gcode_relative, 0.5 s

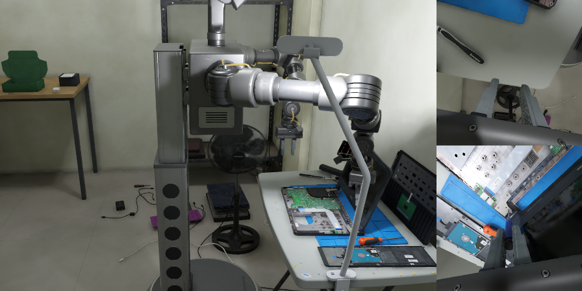R 526 -253 126, 7 -4 -100, 58 82 1, 11. L 373 216 116, 0 0 -100, -100 -5 0, 33. Base. Camera -1 -1473 803, 4 93 -36, 100 -4 1

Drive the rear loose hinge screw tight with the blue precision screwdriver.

T1 G91 G1 X-4.2 Y-0.7 Z-1.5 A2.3 B-1.1 C-50.9 S0.3
